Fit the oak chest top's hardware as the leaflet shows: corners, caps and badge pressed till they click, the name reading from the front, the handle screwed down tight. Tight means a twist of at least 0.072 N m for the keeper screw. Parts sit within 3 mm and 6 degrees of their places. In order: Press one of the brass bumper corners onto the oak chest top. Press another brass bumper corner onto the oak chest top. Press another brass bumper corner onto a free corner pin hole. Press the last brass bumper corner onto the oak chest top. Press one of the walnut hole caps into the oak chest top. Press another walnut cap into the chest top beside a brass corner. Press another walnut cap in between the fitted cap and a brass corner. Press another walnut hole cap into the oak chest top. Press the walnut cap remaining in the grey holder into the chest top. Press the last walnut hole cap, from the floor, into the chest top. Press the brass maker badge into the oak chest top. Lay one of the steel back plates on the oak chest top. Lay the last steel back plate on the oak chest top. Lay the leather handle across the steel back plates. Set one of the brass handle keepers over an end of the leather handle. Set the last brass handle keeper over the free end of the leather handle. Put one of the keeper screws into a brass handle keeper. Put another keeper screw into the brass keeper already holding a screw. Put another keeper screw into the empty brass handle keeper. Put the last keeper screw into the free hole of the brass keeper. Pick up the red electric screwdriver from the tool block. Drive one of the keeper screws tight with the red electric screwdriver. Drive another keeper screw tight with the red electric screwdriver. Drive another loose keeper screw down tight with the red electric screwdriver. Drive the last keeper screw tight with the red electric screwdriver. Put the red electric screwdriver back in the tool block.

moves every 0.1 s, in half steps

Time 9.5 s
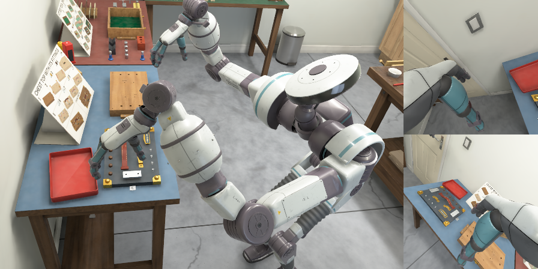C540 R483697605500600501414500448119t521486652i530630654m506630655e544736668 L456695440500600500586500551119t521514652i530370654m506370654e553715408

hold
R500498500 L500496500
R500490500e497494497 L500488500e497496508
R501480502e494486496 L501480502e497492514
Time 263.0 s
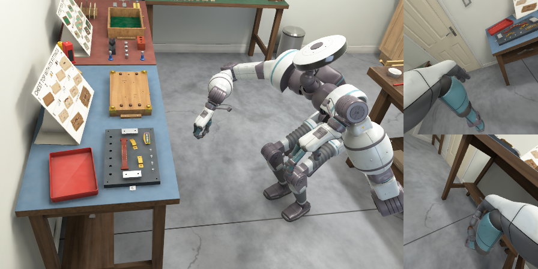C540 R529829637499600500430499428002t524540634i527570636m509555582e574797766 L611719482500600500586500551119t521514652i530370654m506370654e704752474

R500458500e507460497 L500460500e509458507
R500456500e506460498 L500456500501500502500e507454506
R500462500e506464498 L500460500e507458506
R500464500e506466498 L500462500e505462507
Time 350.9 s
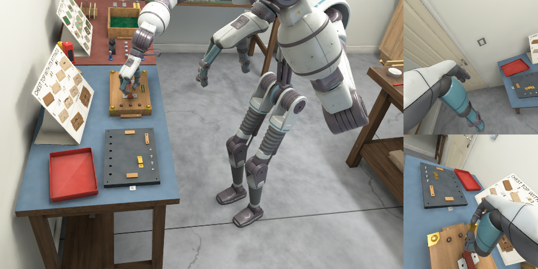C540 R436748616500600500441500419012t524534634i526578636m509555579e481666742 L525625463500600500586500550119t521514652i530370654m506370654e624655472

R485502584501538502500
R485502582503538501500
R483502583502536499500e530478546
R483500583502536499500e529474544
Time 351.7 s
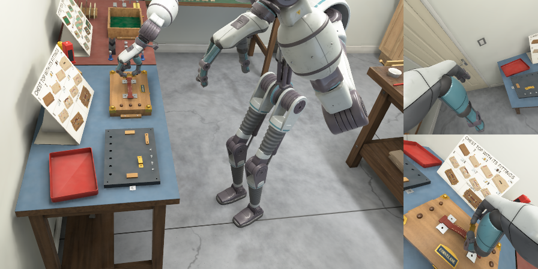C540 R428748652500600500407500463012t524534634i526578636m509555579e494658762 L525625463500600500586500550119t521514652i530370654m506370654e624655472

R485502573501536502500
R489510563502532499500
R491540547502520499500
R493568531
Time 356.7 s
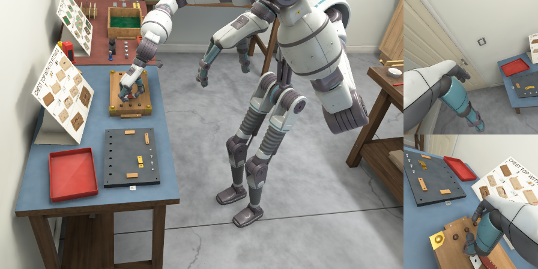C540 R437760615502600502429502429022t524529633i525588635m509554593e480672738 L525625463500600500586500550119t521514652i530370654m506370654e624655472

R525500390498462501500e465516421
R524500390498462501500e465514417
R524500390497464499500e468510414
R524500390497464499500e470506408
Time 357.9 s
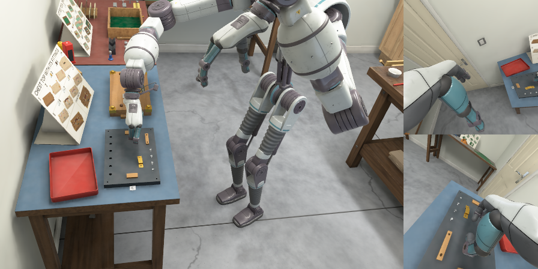C540 R453760542500600501509501400022t524529633i525588635m509554593e467678674 L525625463500600500586500550119t521514652i530370654m506370654e624655472

R521510411498470501500
R517524428498480501500
R511534450500488500500
R505532470e513512460
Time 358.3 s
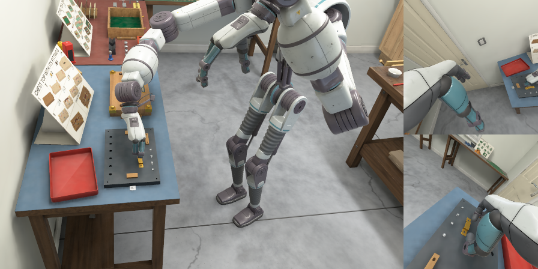C540 R456765526501600501526500403022t524529633i525588635m509554593e472684656 L525625463500600500586500550119t521514652i530370654m506370654e624655472

R501522487
R500512496
hold
hold
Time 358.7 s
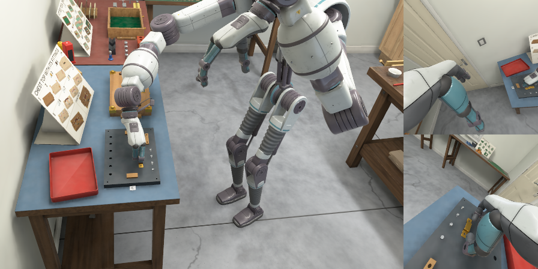C540 R457768524501600501526500403022t524529633i525588635m509554593e473684653 L525625463500600500586500550119t521514652i530370654m506370654e624655472

hold
R507506495
R511512491498502501500
R512516488
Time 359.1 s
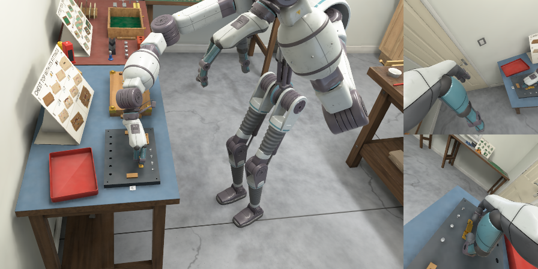C540 R458770523500600500525500403022t524529633i525588635m509554593e473685652 L525625463500600500586500550119t521514652i530370654m506370654e624655472

R511516489
R508514492
R503512497
R502508499
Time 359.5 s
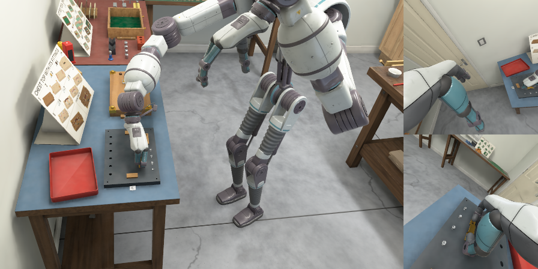C540 R459772522500600500525500403022t524529633i525588635m509554593e474687651 L525625463500600500586500550119t521514652i530370654m506370654e624655472

hold
R500500500
Rt500501500i500498500
Rt500505500i500495500
hold
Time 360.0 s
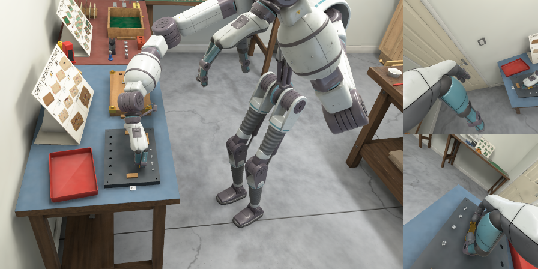C540 R459773522500600500525500403018t524531633i525585635m509554593e474687651 L525625463500600500586500550119t521514652i530370654m506370654e624655472

Ri501495500
Rt500502500i501495500
Ri501495500
Rt500502500i500495500
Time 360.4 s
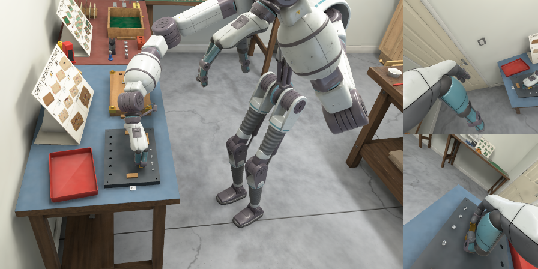C540 R459773522500600500525500403012t524534633i526579635m509554593e474687651 L525625463500600500586500550119t521514652i530370654m506370654e624655472

Rt500503500i500498500
Rt500500499i500499499
Rt501503499i501496498m500500498
Rt500505498i501493497m500499496
Rt501506498
R500498500t500507498i501492497m500500496
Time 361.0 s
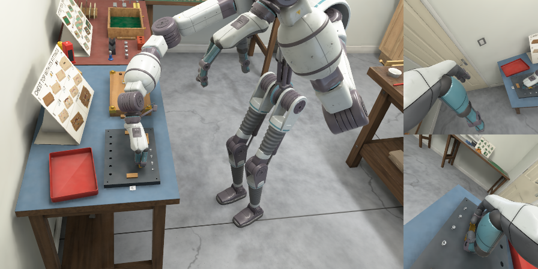C540 R459772522500600500525500403011t524534633i526579636m509554589e474687651 L525625463500600500586500550119t521514652i530370654m506370654e624655472

R500486500m500500496
R500470500m500500496
R500444500t501507497m500500496
R500426504500502500500e479456517
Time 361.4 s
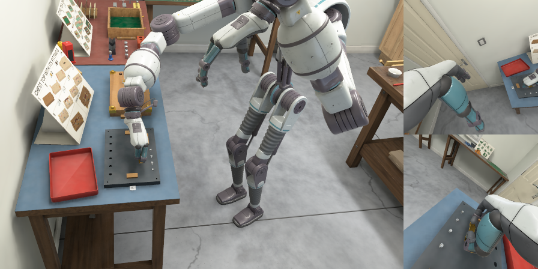C540 R459764522500600499525499403012t524534634i526578636m509554584e473684652 L525625463500600500586500550119t521514652i530370654m506370654e624655472

R495426519500508500500m500500496
R489438537500514500500
R486470560502524499500m500500497
R481488573500532500500m500501498
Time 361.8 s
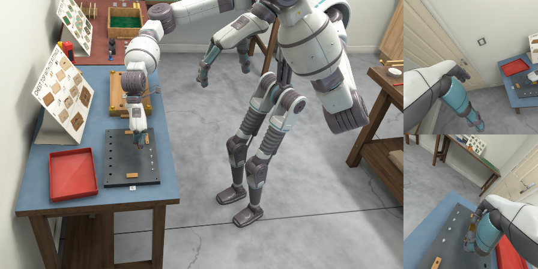C540 R457753531499600500511500401012t524534634i526578636m509554580e467676663 L525625463500600500586500550119t521514652i530370654m506370654e624655472

R478500583499536498500
R478502587499538498500m500502498e489488593
R478500587500538500500e495488591
R478498587500536500500e500496589
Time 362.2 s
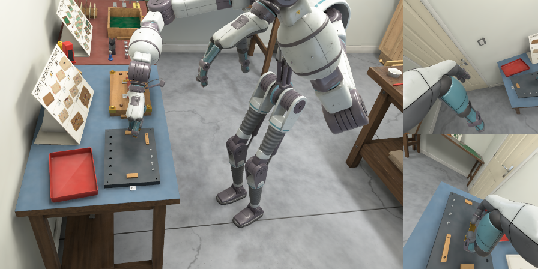C540 R452753549499600499484499401013t524534634i526578636m509556578e465673683 L525625463500600500586500550119t521514652i530370654m506370654e624655472

R478500587502536499500e508502586
R478504587502538499500e511506582
R477500585500538500500e514504581
R481504588500538500500e517506577
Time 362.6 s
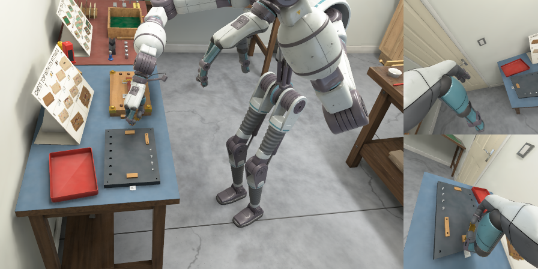C540 R448754568499600500457499410013t524534634i526578636m509556578e467674701 L525625463500600500586500550119t521514652i530370654m506370654e624655472

R478500587500538500500
R478500587502536499500
R478502587502536499500
R478502587502538499500
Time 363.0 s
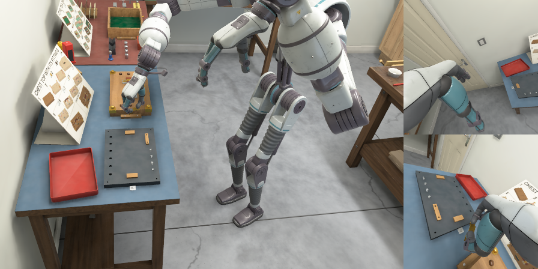C540 R443754587500600499434499425013t524534634i526578636m509556578e472675717 L525625463500600500586500550119t521514652i530370654m506370654e624655472

R478502587502538499500e521494561
R480502586501538502500e519490557
R480502586501536502500
R480502586502536499500
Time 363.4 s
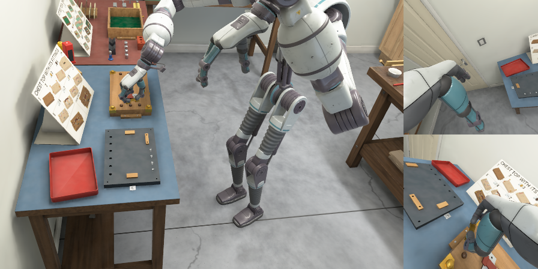C540 R439754605499600499416499446013t524534634i526578636m509556578e476674730 L525625463500600500586500550119t521514652i530370654m506370654e624655472

R477500585502538499500
R477502585502538499500
R479502585502538499500e520486542
R481504579502536499500e515484537
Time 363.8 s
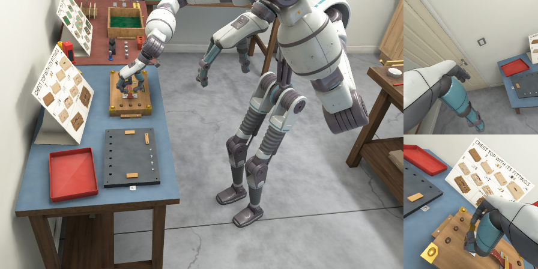C540 R434754624500600500404500472013t524534634i526578636m509556578e481672740 L525625463500600500586500550119t521514652i530370654m506370654e624655472

R485520563503526501500e513494527
R490538548503516501500
R492540527
R495532513500502500500
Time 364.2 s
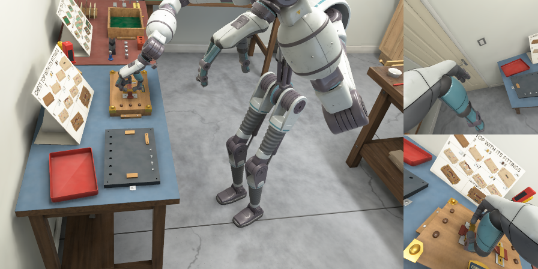C540 R432760632499600500402499482013t524534634i526578636m509556578e484672745 L525625463500600500586500550119t521514652i530370654m506370654e624655472

R500520504
hold
Rt499508496
hold
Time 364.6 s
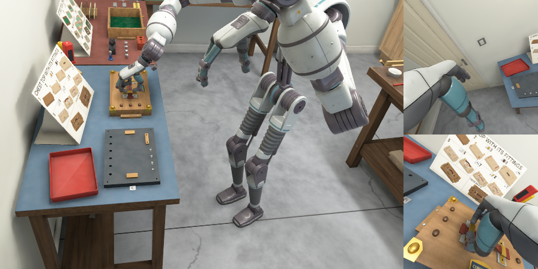C540 R432762633499600500402499482013t524534634i526578636m509556578e484673745 L525625463500600500586500550119t521514652i530370654m506370654e624655472

hold
R499502498
R499504498501500497500
R500504500500500496500
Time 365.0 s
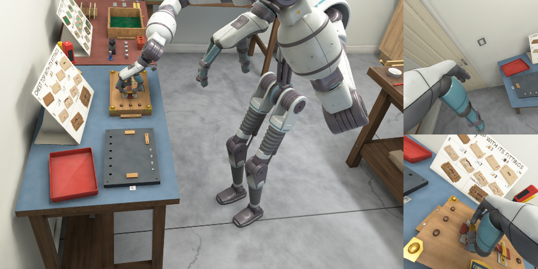C540 R432762633500600501402500482012t523535634i526579636m509556578e484673744 L525625463500600500586500550119t521514652i530370654m506370654e624655472

R500504500500498496500
R500506500
R500508500
R500508500
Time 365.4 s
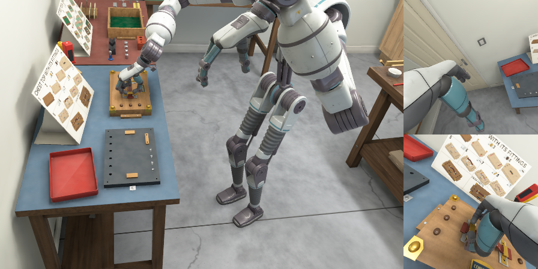C540 R432764633502600501402502481012t523535634i526579636m509556578e484673744 L525625463500600500586500550119t521514652i530370654m506370654e624655472

R500508500
R500508500
R500508500
hold
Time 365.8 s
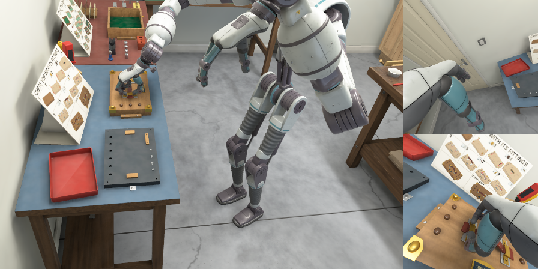C540 R432765633502600501402502481012t523535634i526579636m509556578e484674744 L525625463500600500586500550119t521514652i530370654m506370654e624655472

hold
hold
hold
R500500500500502500500
hold
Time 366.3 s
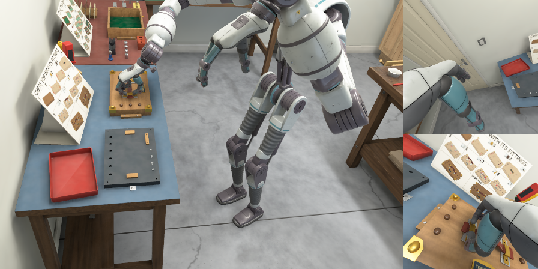C540 R432765633502600500402502482012t523535634i526579636m509556578e484674744 L525625463500600500586500550119t521514652i530370654m506370654e624655472

hold
R499502498499502498500t502507497
hold
R500502500500502500500
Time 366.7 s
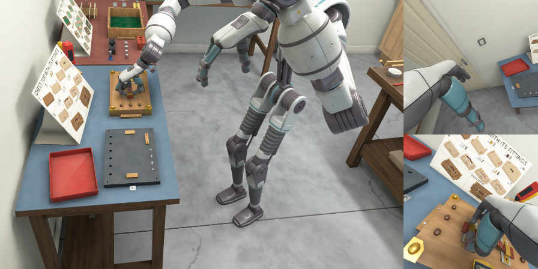C540 R432765632502600500402502483013t524534634i526578636m509556578e484675743 L525625463500600500586500550119t521514652i530370654m506370654e624655472

hold
hold
R500502500502502499500
hold
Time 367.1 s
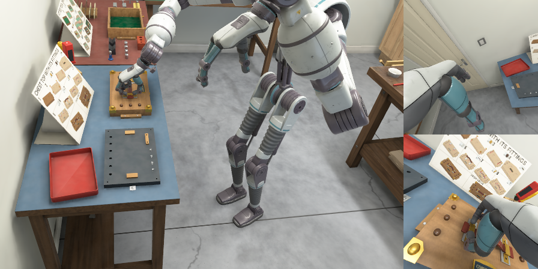C540 R432765633502600501401502484013t524534634i526578636m509556578e484675743 L525625463500600500586500550119t521514652i530370654m506370654e624655472

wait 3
R498500501
hold
hold
R501500502500498500500
hold
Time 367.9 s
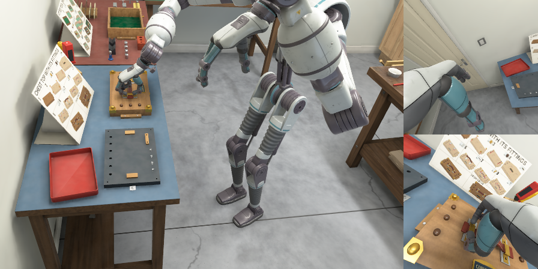C540 R432765633502600501401502483013t524534634i526578636m509556578e484675743 L525625463500600500586500550119t521514652i530370654m506370654e624655472

hold
hold
Rt500504498i501496499
Rt499500500i500499500
Rt500499500i500501500
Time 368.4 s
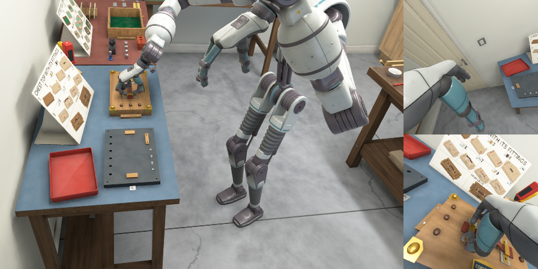C540 R432765633502600501401502483013t524534634i526578636m509556578e484675743 L525625463500600500586500550119t521514652i530370654m506370654e624655472

hold
Rt501498500i500502500
Rt500497500i499505500m500499504
Rt500496500i499506500m500498509
Rt499498499m500498509
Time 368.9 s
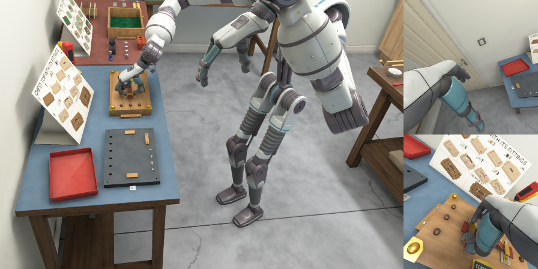C540 R432765633502600501401502483018t524531634i525583636m509555582e484675743 L525625463500600500586500550119t521514652i530370654m506370654e624655472

Rt500500499m500499509
Ri500501499m500500506
hold
Rm500501502
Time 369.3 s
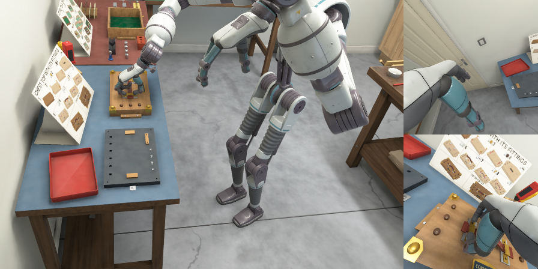C540 R432765633502600501401502483019t524531633i525585635m509554591e484675743 L525625463500600500586500550119t521514652i530370654m506370654e624655472

R500492500t500503500i501496500
R500478500t500505500m500500501
R506474484i501495500
R518480456500498500500i500495500e486502476
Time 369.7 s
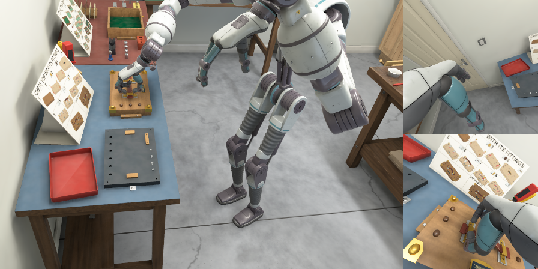C540 R432762632502600501401502483013t524535633i526582635m509554593e484674743 L525625463500600500586500550119t521514652i530370654m506370654e624655472

R531490429500494500500e478516453
R536496411500494500500t500501500e475526439
R542504402500494500500t500502500e475536430
R541500401499494503500t500503500i500499500e477536425
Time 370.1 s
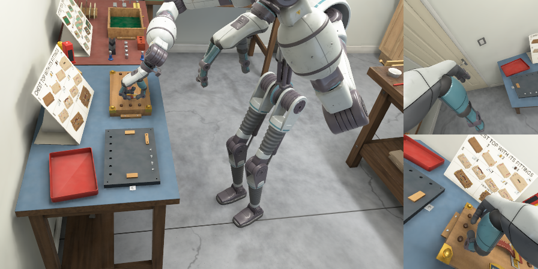C540 R440761614502600501402502479009t524537633i526578635m509554593e479679731 L525625463500600500586500550119t521514652i530370654m506370654e624655472

R540498403499494503500t500499500e479532424
R542500404500492500500t500501499i501496499m500500498e482532421
R542502404500492500500t500501500i500499500m500500501e485532417
R542502402500494500500i500499500m500500499e488530414
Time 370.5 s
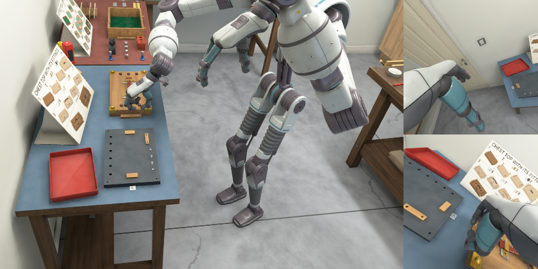C540 R447761596502600500403502475007t524537633i527576635m509554592e475686714 L525625463500600500586500550119t521514652i530370654m506370654e624655472

R542502402500494500500i500502501m500500501e490528413
R543502402498494501500e493526412
R542502404499494503500i500501500e495524411
R542500402499494503500e499520409
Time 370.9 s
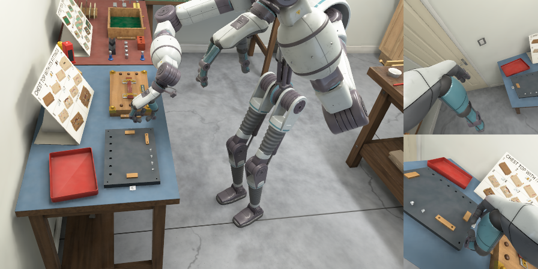C540 R457762573501600500405501470007t524539633i527577635m509554593e473691695 L525625463500600500586500550119t521514652i530370654m506370654e624655472

R540502405500494500500e503520408
R542500402498492501500e505518409
R540508409e510518416
R534520421499496503500e515520422
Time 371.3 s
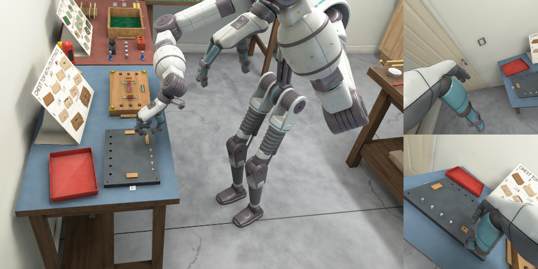C540 R465762555501600500406501466006t524539633i527577635m509554593e475695676 L525625463500600500586500550119t521514652i530370654m506370654e624655472

R525526442
R517530467500498500500
R507522486
R500510496
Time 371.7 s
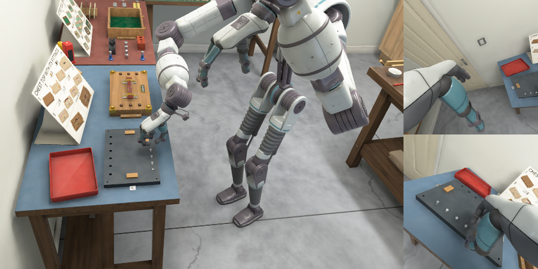C540 R469767544500600500407500464006t524539633i527577635m509554593e477699667 L525625463500600500586500550119t521514652i530370654m506370654e624655472

hold
hold
hold
R496506495
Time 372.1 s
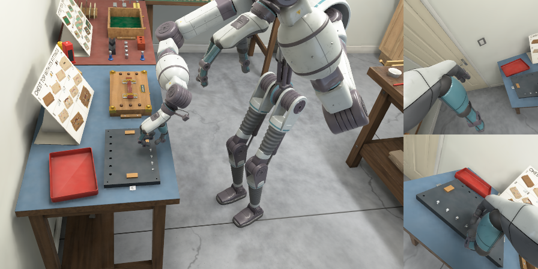C540 R469768544500600500407500464006t524539633i527577635m509554593e478699667 L525625463500600500586500550119t521514652i530370654m506370654e624655472

R491512489
R490516487
R490516487
R492514492
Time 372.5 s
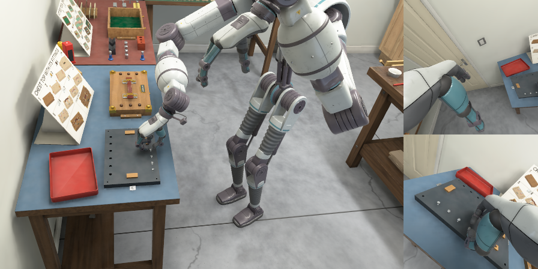C540 R467772541500600500407500464006t524539633i527577635m509554593e479700664 L525625463500600500586500550119t521514652i530370654m506370654e624655472

R498512496
R500508500
hold
hold
Rt500502500i500499500
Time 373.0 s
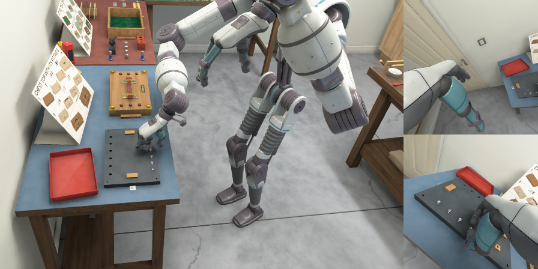C540 R467773541500600500407500464006t524539633i527577635m509554593e479701664 L525625463500600500586500550119t521514652i530370654m506370654e624655472

Rt499505500i500495500
hold
Rt500504500i501495500
Rt500503500i500495500
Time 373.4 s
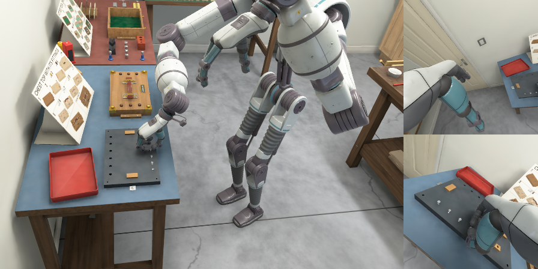C540 R467773541500600500407500464000t524543633i527572635m509554593e479701664 L525625463500600500586500550119t521514652i530370654m506370654e624655472

Ri500495500
Rt500503500i500495500
Rt500504500i500496500
R500498500t501500500i500499500
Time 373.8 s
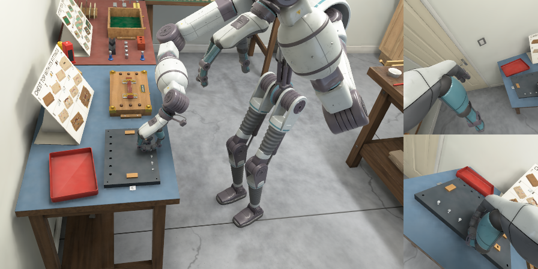C540 R467773541500600500407500464000t524545634i527568636m509554593e479701664 L525625463500600500586500550119t521514652i530370654m506370654e624655472

R500490500t501502498i501498498m500500499e494490500
R500478500t501503497i501496497m500499496
R497470499
R500468500m500500496
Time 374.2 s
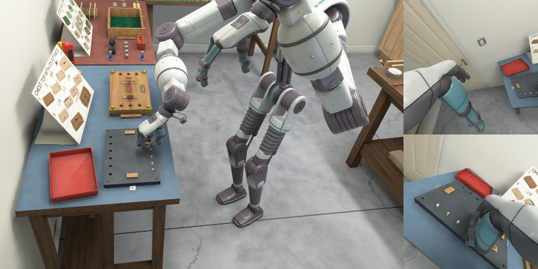C540 R467769541500600500407500464000t524545633i528568635m509554590e478699664 L525625463500600500586500550119t521514652i530370654m506370654e624655472

R501454502t500503499i500498499m500500496
R501438502m500500496e484472502
R499418503m500501497e478462505
R496408510500498500500e477458512
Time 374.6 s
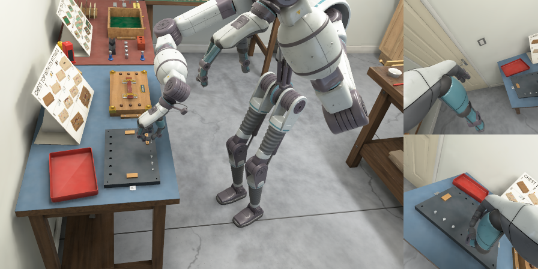C540 R467756541500600499407500464000t524545633i527568635m509554585e475693665 L525625463500600500586500550119t521514652i530370654m506370654e624655472

R482430544e476466547
R469462580502496499500i500497499m500500499e479474585
R461490603502496499500t500504499m500500498e486480606
R458494607500496500500t500504498i501496498m500500497e491478612
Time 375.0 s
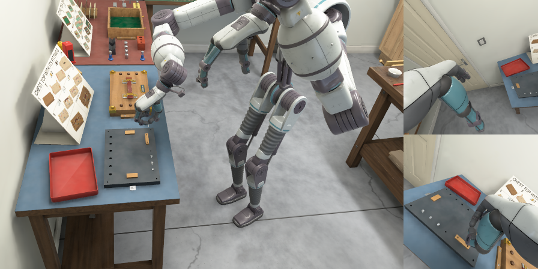C540 R463746552500600500407499462000t524545633i527568636m509555584e470687680 L525626463500600500586500550119t521514652i530370654m506370654e624655472

R457500605499496498500m500501497e498478614
R459504604501496497500e503478611
R459500604502496499500m500501498e507474610
R461500603500496500500t500503499i500497498m500500499e512470608
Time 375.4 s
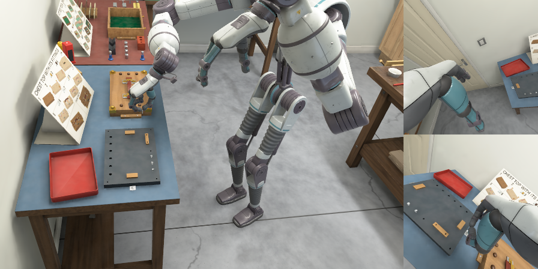C540 R454746575500600499409499460000t524545633i528568636m509556581e471682704 L525625463500600500586500550119t521514652i530370654m506370654e624655472

R462502605500496500500i500496498e517468608
R460500606500496500500t500502499i500497499m500499502e522464604
R460502606501496497500m500499503e525464600
R459502604499496498500m500499504e529462596
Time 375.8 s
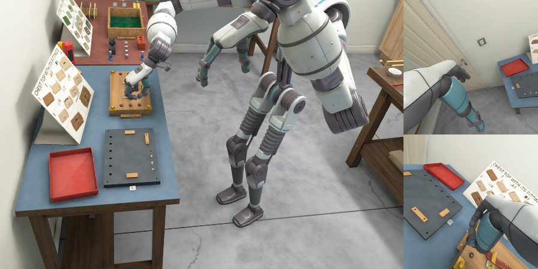C540 R445746600500600500410500456000t524545633i527567636m509555582e475675726 L525625463500600500586500550119t521514652i530370654m506370654e624655472

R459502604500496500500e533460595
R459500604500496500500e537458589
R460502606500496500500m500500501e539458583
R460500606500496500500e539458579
